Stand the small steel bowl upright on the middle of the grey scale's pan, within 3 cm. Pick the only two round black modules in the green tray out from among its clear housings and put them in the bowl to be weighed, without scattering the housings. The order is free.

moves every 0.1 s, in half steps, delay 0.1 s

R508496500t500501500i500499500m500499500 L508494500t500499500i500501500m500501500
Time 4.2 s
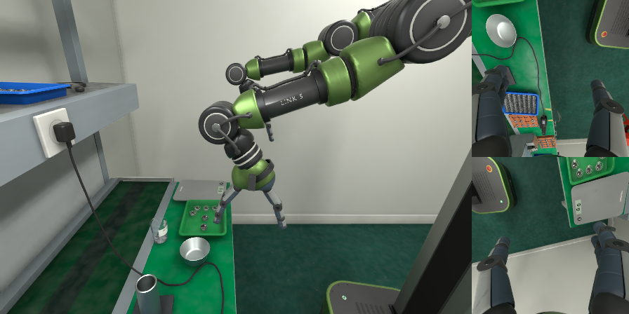C523 R520568457500600500401500513126t500425646i512574647m488574647e584482456 L514584353500600500599500487126t500575645i512426647m488426647e572486349

R506496499500498502500t500509500i500491500m500491500 L505492505502504502500t500491500i500509500m500509500e502502502
R500494498497494506500t500512500i500488500m500488500 L498488512505508505500t500488500i500512500m500512500e506510503
R493494495494488511500t500508500i500495500m500495500 L485480528512520510500t500489500i500511500m500511500e511520506
R483492493489480516500t500508502i500495501m500495501 L469472545519532516500t500489500i500511500m500511500e510514512
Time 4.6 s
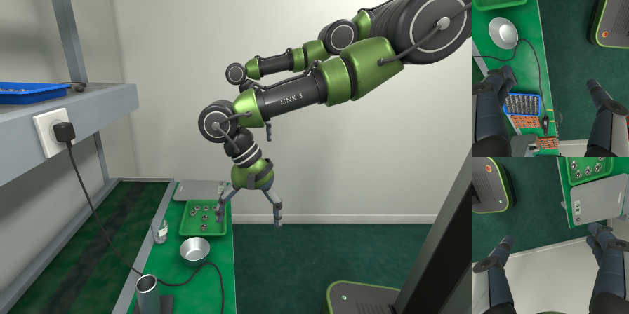C523 R519568457499600499401499511112t500435646i512564647m488564647e584481456 L513584354499600501599501485113t500566646i512436647m488436647e573486350

R469488490485470524500t500502500i500498500m500498500 L455462565527548521500t500489500i500511500m500511500e505506517
R457484488480462529500t500508501i500493501m500493501 L444454579532560524500t500489500i500511500m500511500e496490522
R450478485479454535500t500519501i500485502m500485502 L440446591534570527500t500489500i500511500m500511500e489480524
R448472484479448537500t500499499i500500499m500500499 L441440595535574529500t500489500i500511500m500511500e483474525
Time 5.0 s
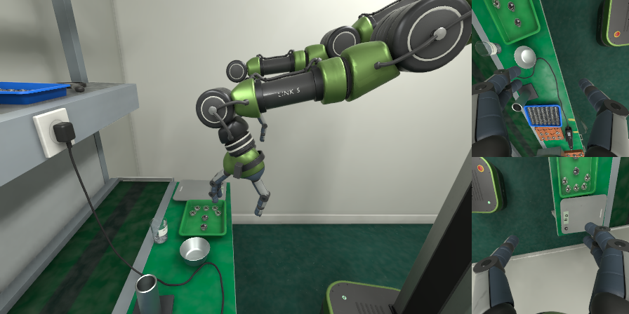C523 R513567455488599490401487496102t500441647i512560648m488560648e586486456 L505579364491598517591515462088t500553646i512448647m488448647e575489352

R450466485481444537500t500504500i500496500m500496500 L450440594533578529500t500489500i500511500m500511500e487472528
R454460485483442537500t500489498i500507498m500507498 L458438592529580528500t500489500i500511500m500511500e485472526
R460456486485440536500 L465436589527582528500t500489500i500512500m500512500
R466450487487438536500 L474436587523582527500t500488500i500512500m500512500
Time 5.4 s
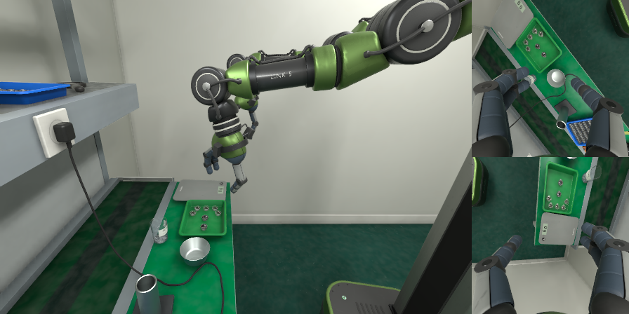C523 R504562452474593474410467471097t500443647i512557648m488557648e588489457 L496570379488592538566536434062t500540646i512461647m488461647e573486356

R469446490491438537500 L479436581520582526500t500488500i500512500m500512500
R473444493495438538500 L483436578518584526500t500495499i500504499m500504499
R476442496499438538500 L488438573514584525500t500485496i500512497m500512497
R480438498503438537500 L491438568512586525500t500495499i500504499m500504499
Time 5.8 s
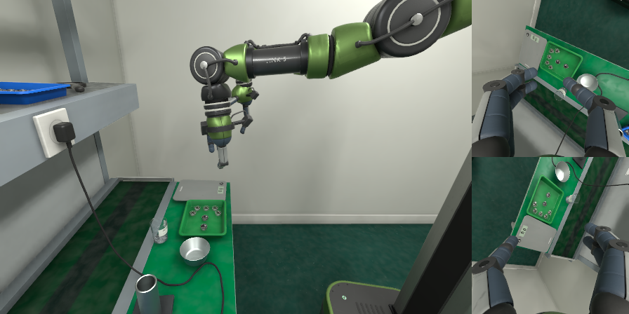C523 R499555450469587461429452449105t500439646i512560647m488560647e591493457 L492562391495586550532549419040t500529646i512472647m488472647e573484360

R486436499505438538500 L494440562507586526500t500488497i500509498m500509498
R491434502509440538500 L496440556505586527500t500504502i500498502m500498502
R499434506513440537500 L497442550501584527500i500497501m500497501
R502432509517440538500 L497446546497584526500t500507502
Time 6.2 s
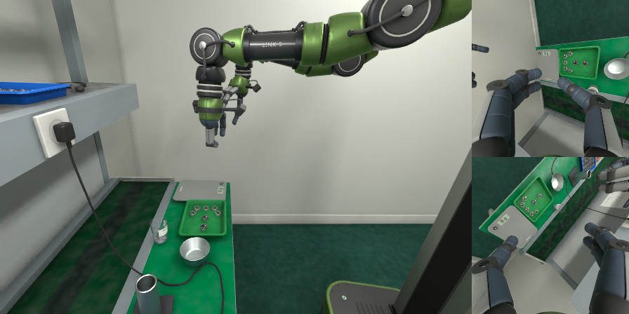C523 R496544450466580451464441428105t500439646i512560647m488560647e595497458 L490551402509584554480554418027t500521644i512477646m488477646e571480364

R508432512520440536500 L496444542495584528500
R514430515524442535500 L495446538491584529500
R519430520528444534500 L492446533488584530500
R522428522532446535500 L491448529484584530500
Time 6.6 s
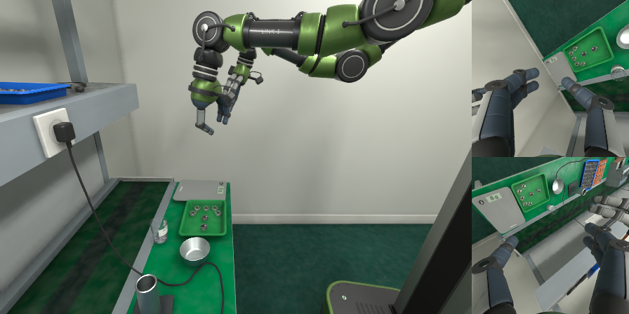C523 R497534452467579449501446416105t500439646i512560647m488560647e599502458 L489544409519587544440546435035t500526645i512474646m488474646e571478369

R526428525535446533500 L487446526482582531500
R529426528538448534500 L483446523480582531500
R535426531541452532500 L478442522478580532500
R536426533543454530500 L472440521475578534500
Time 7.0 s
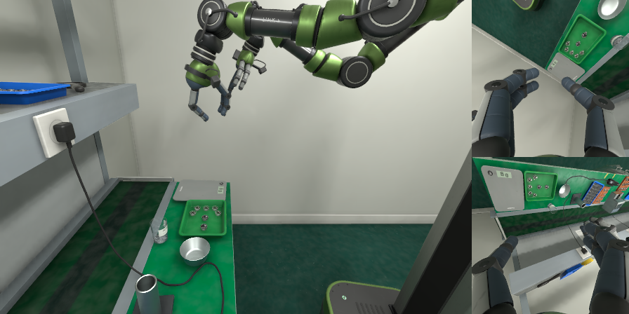C523 R500523456466582454534465412105t500439646i512560647m488560647e603506458 L486536413521594527411529465035t500527645i512474646m488474646e572476373

R537432531542460526500 L470442519473572534500
R536438527536466523500 L472444517474566532500
R528452522529474518500 L475452512477554526500
R523464517522482514500 L482464509482540519500
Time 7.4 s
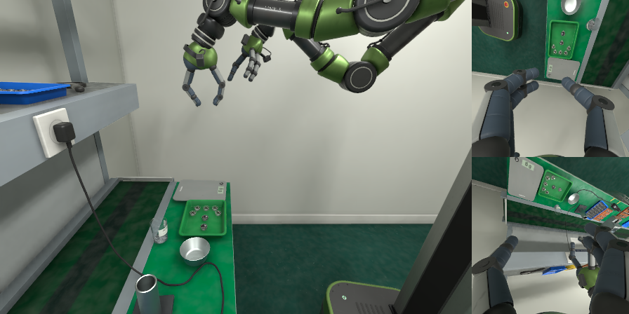C523 R505513461463586465555490417105t500439646i512560647m488560647e608510459 L481527416511599507401511499035t500527645i512474646m488474646e572473377

R514476511515488509500 L489476504489526514500
R509486504
hold
hold
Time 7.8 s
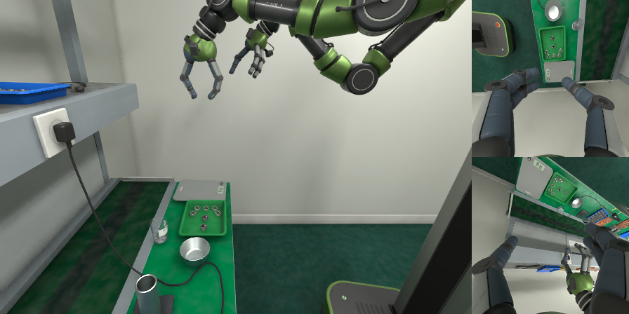C523 R507510463461587469561499421105t500439646i512560647m488560647e610511459 L478524417504600500401504513035t500527645i512474646m488474646e573473379

hold
R502498498
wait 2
R505496497 L509496496
hold
L509496496
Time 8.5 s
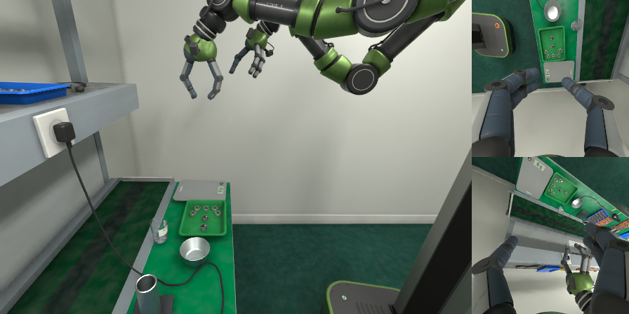C523 R507509463461587469561500421105t500439646i512560647m488560647e610511459 L478524417503600499401504514035t500527645i512474646m488474646e573474379

hold
hold
L505498497
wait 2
R502500498 L505500497
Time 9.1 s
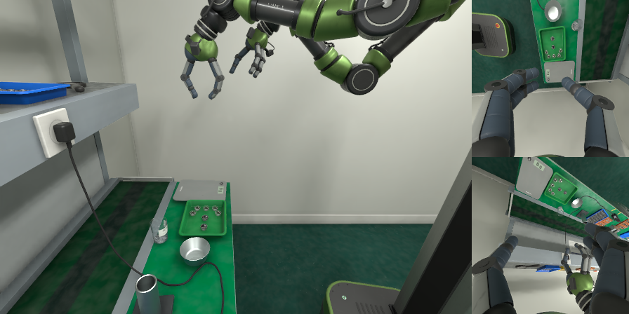C523 R507509463461587469561500421105t500439646i512560647m488560647e610512459 L479524416503600499401503514035t500527645i512474646m488474646e574475379

R502504498e496504501 L505504497e494496501
R502512498e496512501 L505512497e494502501
R502522498e496522501 L505520497e494512501
R502530498e496530501 L504530499e494522501
R502540498e496540499 L504538499e496530501
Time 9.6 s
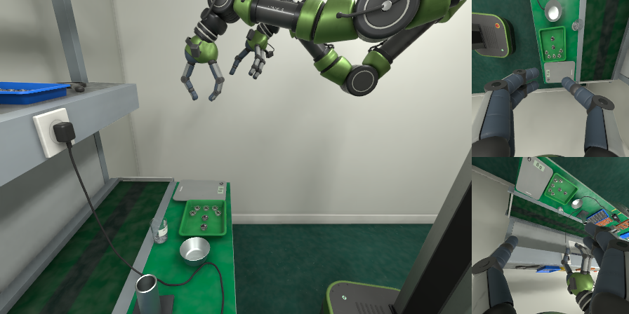C523 R507511463461587469561500421105t500439646i512560647m488560647e610513459 L479525416504600499401504514035t500527645i512474646m488474646e574476379

R502548498e498548500 L504546499e496538501
R502556498e498552500 L503554496e496542501
R502562498e502556500 L503564496e496546501
R502562498e500556500 L505564497e496546501
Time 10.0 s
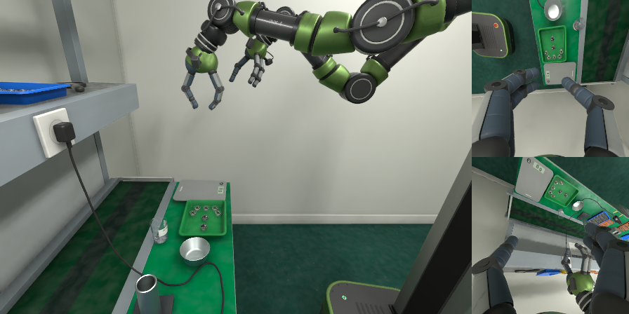C523 R507518463461587469561500421105t500439646i512560647m488560647e610520459 L479532416504600499401504514035t500527645i512474646m488474646e574483379

R502558498e500556500 L505558497e496546501
R502556498e498556500 L505556497e496546501
R502556498e498556500 L505556497e496546501
R502552498e496554499 L504554499e496546501
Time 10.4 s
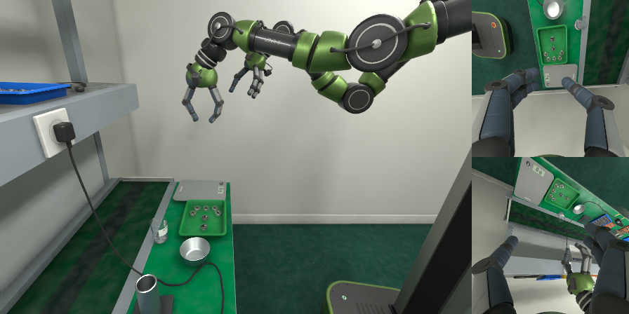C523 R507528463461587469561500421105t500439646i512560647m488560647e611529459 L479542416504600499401504514035t500527645i512474646m488474646e574492378

R502554498e496554499 L504554499e496546501
R502554498e498554500 L504554499e496546501
R502554498e498554500 L505552497e496544501
R502552498e498552500 L505552497e496544501
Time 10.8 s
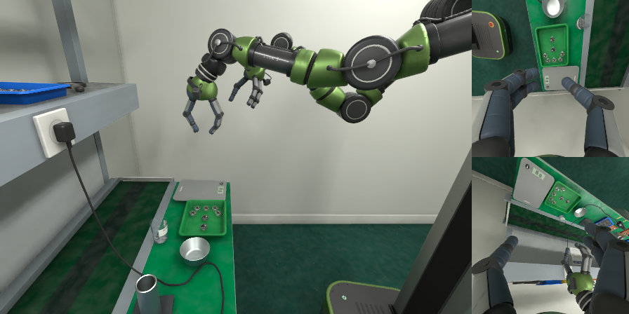C523 R507535463461587469561500421105t500439646i512560647m488560647e611537459 L479550416504600499401504514035t500527645i512474646m488474646e574500379

R502552498e498552500 L505552497e494542501
R502548498e496550501 L503548496e494542501
R502548498e496552501 L503548496e494544501
R502552498e496554499 L502552498e496546501
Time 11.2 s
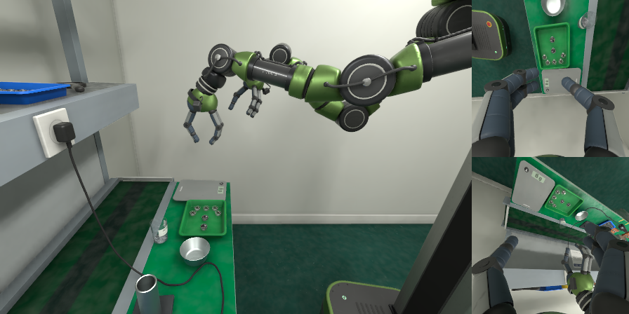C523 R507545463461587469561500421105t500439646i512560647m488560647e611546459 L479559416504600499401504514035t500527645i512474646m488474646e574509378

R502556498e498556500 L504554499e496548501
R502556498e498556500 L504556499e496548501
R502556498e498556500 L504554499e496548501
R502554498e496556499 L505554497e496548501
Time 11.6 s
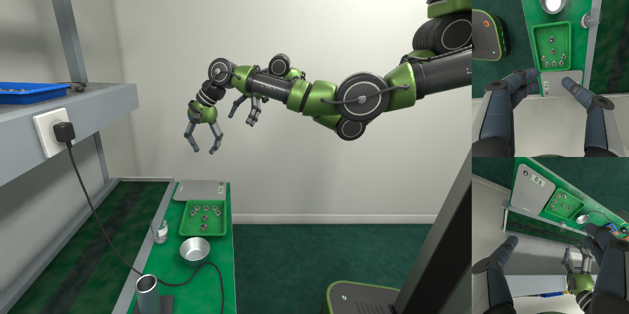C523 R507553463461587469561500421105t500439646i512560647m488560647e611554459 L479568416503600499401504514035t500527645i512474646m488474646e574517379

R502554498e496556499 L505554497e496548501
R502554498e496556499 L505554497e496548501
R502554498e496556499 L503554496e496548501
R502556498e498556500 L502556498e496548501
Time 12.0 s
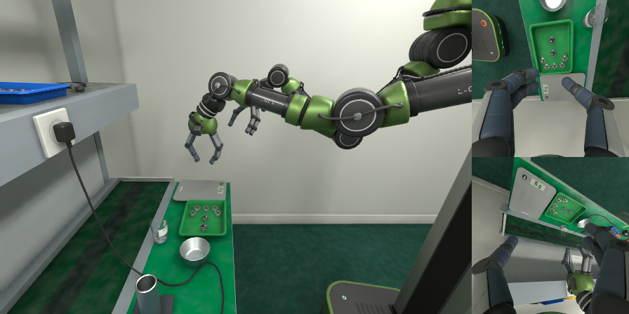C523 R507562463461587469561500421105t500439646i512560647m488560647e611563459 L479576416504600499401504514035t500527645i512474646m488474646e574526379

R502556498e498556500 L502556498e496548501
R502554498e498556500 L504556499e496548501
R502554498e498554500 L504554499e496548501
R502552498e496554499 L504552499e496546501
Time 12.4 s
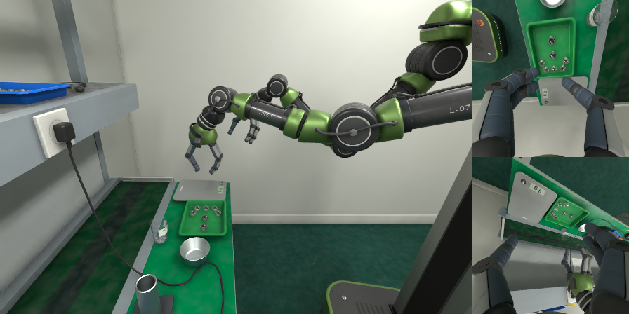C523 R507571463461587469561500421105t500439646i512560647m488560647e611572459 L479585416503600499401504514035t500527645i512474646m488474646e574535379

R502554498e498554500 L505554497e496548501
R502552498e498554500 L503552496e496546501
R502554498e498554500 L503554496e496546501
R502552498e496554499 L502552498e496546501
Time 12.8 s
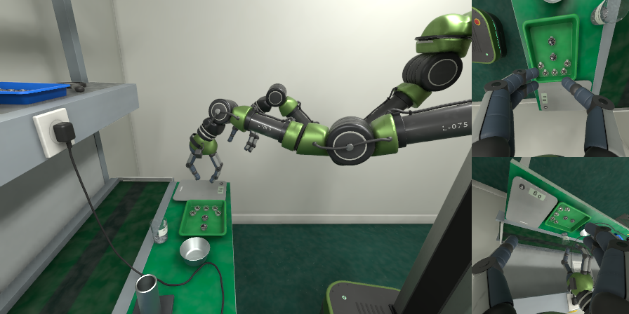C523 R507579463461587469561500421105t500439646i512560647m488560647e611580459 L479594416504600499401504514035t500527645i512474646m488474646e574543379

R502556498e498556500 L504554499e496548501
R502554498e498556500 L504554499e496548501
R502554498e498554500 L504552499e496548501
R502552498e498554500 L502552498e496546501
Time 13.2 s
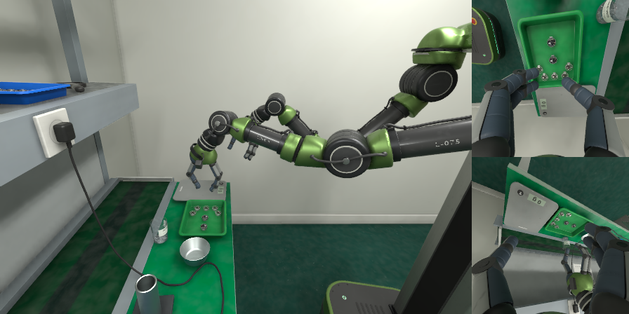C523 R507587463461587469561500421105t500439646i512560647m488560647e611589459 L479601416504600499401504514035t500527645i512474646m488474646e574552379

R502552498e496554501 L503552496e496548501
R502554498e496556501 L503554496e496548501
R502556500e498556500 L503556496e496550499
R502554500e498556500 L504554499e496550501
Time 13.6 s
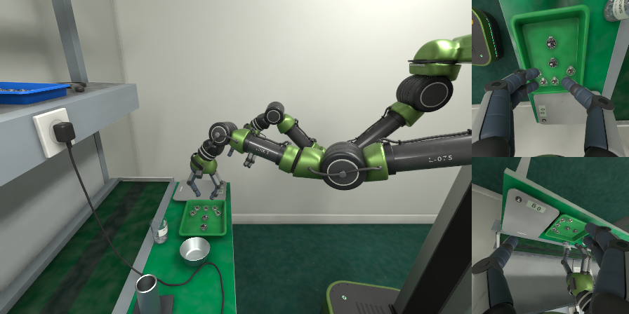C523 R508596463461587469561500421105t500439646i512560647m488560647e611597459 L479611416504600499401504514035t500527645i512474646m488474646e574560379

R502552500e496554501 L504552499e496548501
R502546498e494552501 L504546499e496548501
R502538498e492548500 L502538498e496544501
R500530498e492538500 L502530498e496532501
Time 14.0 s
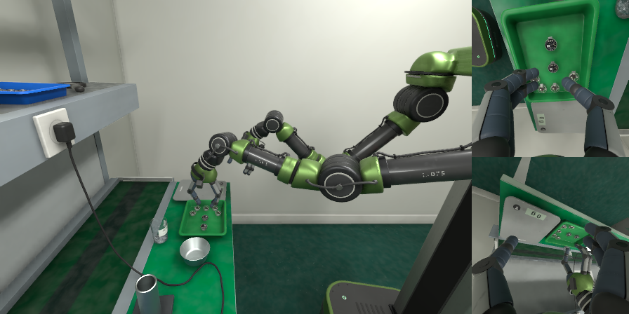C523 R508605463461587469561500421105t500439646i512560647m488560647e611606459 L479619416504600499401504514035t500527645i512474646m488474646e574569379

R500520498e494524501 L502520498e496520501
hold
hold
R502502498
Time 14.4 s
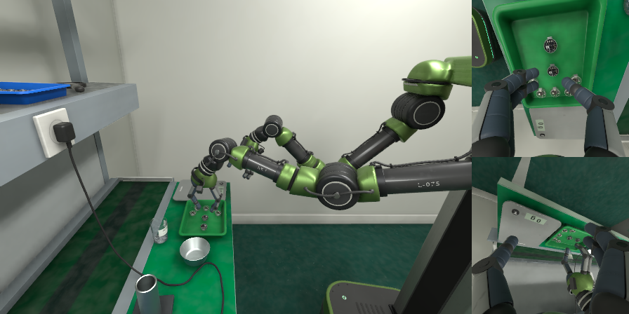C523 R507609463461587469561500421105t500439646i512560647m488560647e610611459 L479623416504600499401504514035t500527645i512474646m488474646e573574379

hold
hold
L502508498
L500520500
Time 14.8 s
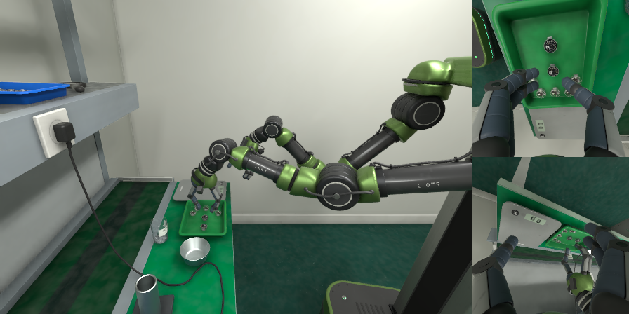C523 R507609463461587469561500421105t500439646i512560647m488560647e610611459 L479623416503600499401504514035t500527645i512474646m488474646e574574379

L498536500
L498550502
L498552500
L500548500
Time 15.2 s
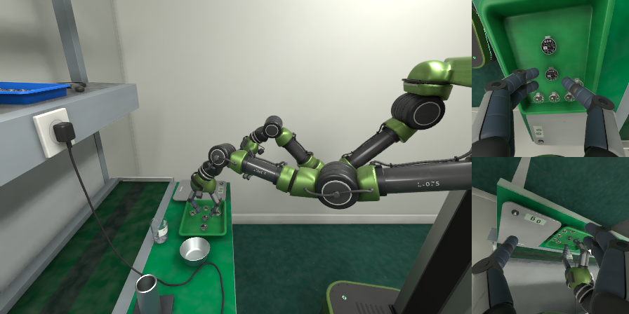C523 R507609463461587469561500421105t500439646i512560647m488560647e610611459 L478629417504600499401504514035t500527645i512474646m488474646e573573379

L502534498
L504522499
hold
hold
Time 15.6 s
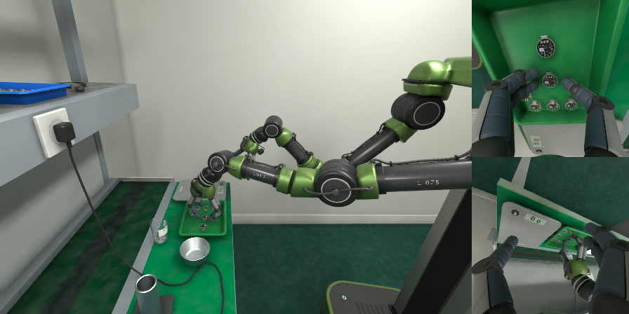C523 R507609463461587469561500421105t500439646i512560647m488560647e610611459 L478634417503600499401503514035t500526645i512474646m488474646e573572379

hold
L505506497500500498500
hold
hold
Lt500502501
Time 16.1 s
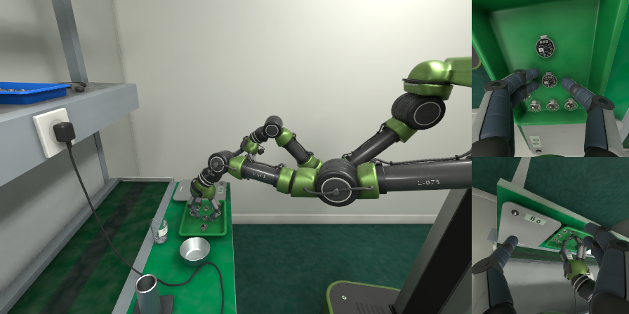C523 R508609463461587469561500421105t500439646i512560647m488560647e610611459 L478634417503600500401503514034t500525645i512474646m488474646e572571379

Lt500498501i500504500m500504500
Lt500497500
Lt500496500i500504500m500504500
Lt500496500i500504500m500504500
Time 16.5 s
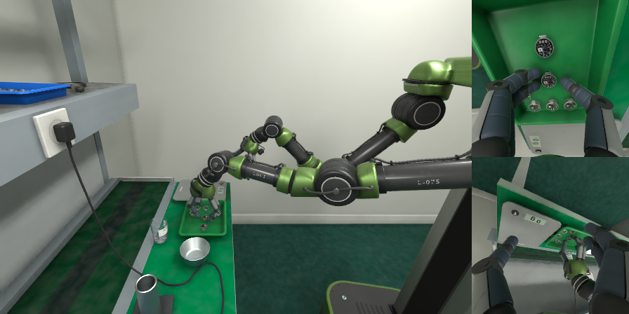C523 R507609463461587469561500421105t500439646i512560647m488560647e610611459 L477634417503600500401503514030t500524645i512477646m488477646e572571379

L509506498t500496500i500504500m500504500
Lt500496500i500504500m500504500
Lt500496500i500504500m500504500
Lt500496500i500504500m500504500
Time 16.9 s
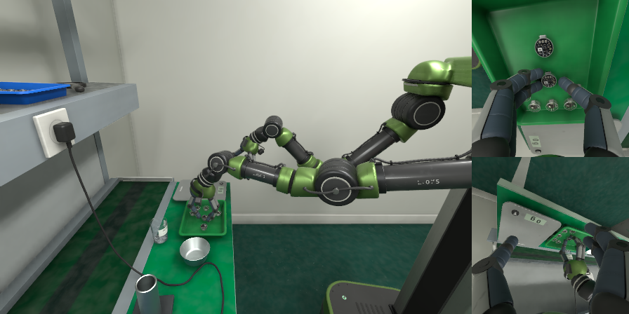C523 R507609463461587469561500421105t500439646i512560647m488560647e610611459 L477634417503600500401503514022t500521645i512481646m488481646e572571379

Lt500496500i500504500m500504500
Li500504500m500504500
Lt500501500i500499500m500500501
Lt500497499i500502499m500502499
Lt500494498i500504498m500504498
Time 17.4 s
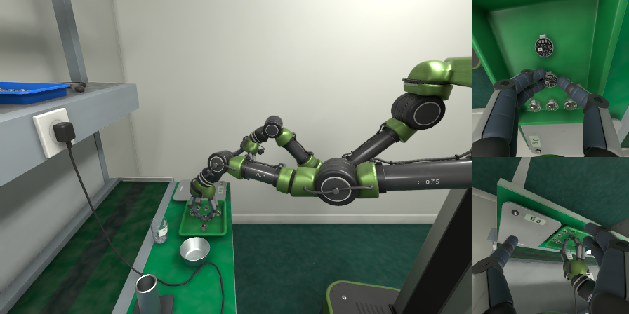C523 R507609463461587469561500421105t500439646i512560647m488560647e610611459 L477634417503600500401503514019t500520645i512484647m488484647e572571379

hold
L509504498
L509496498
L509484496
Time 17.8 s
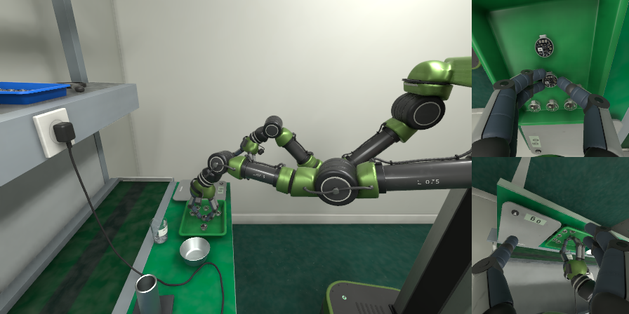C523 R507609463461587469561500421105t500439646i512560647m488560647e610611459 L477634417503600500401503514017t500519645i512485646m488485646e572571379

L507464485500498498500
L503442472500496500500
L502432445500492502500
L501432419500488502500
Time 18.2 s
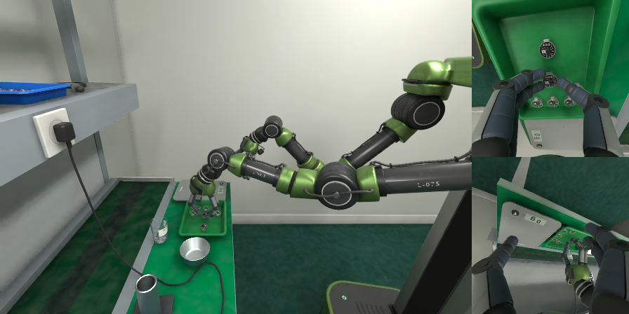C523 R507609463461587469561499421105t500439646i512560647m488560647e610611459 L478629415504600500401504513017t500518645i512485646m488484646e573573378

L500444394500482502500
L499458378500478502500
L498472367500476502500
L499482364499476504500
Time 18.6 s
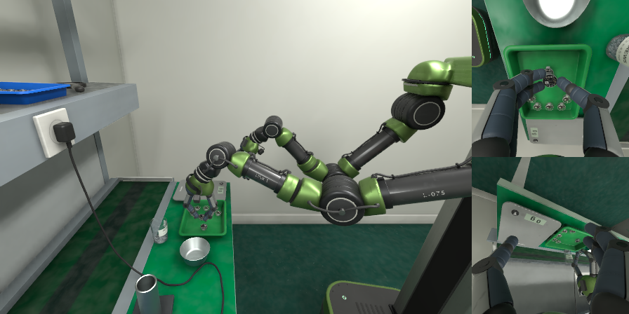C523 R507609463461587469561500421105t500439646i512560647m488560647e610611459 L477621399502600500400502503017t500518645i512485646m488484646e574581372

L500496370499480504500
L500510382500484502500
L500526404500488502500
L499538429
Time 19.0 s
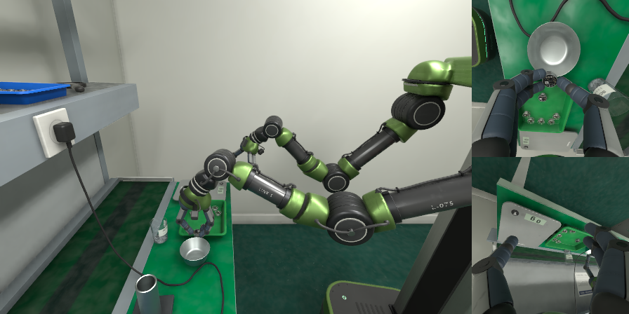C523 R507609463461587469561500421105t500439646i512560647m488560647e610611459 L477621380500600500400500493017t500518645i512485646m488484646e575587362

L500544455
L500544476
L502536490
L503526496
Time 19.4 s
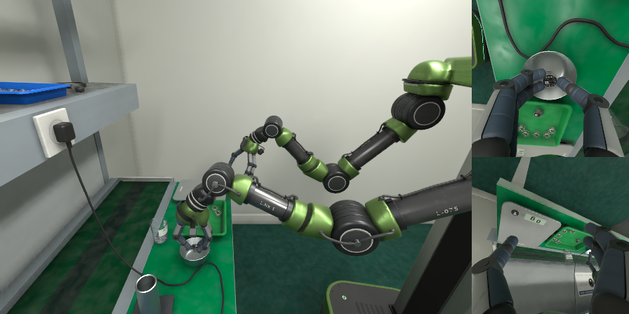C523 R507609463461587469561500421105t500439646i512560647m488560647e610611459 L476627372500600500400500490017t500518645i512485646m488484646e577591358

L502514498
hold
hold
hold
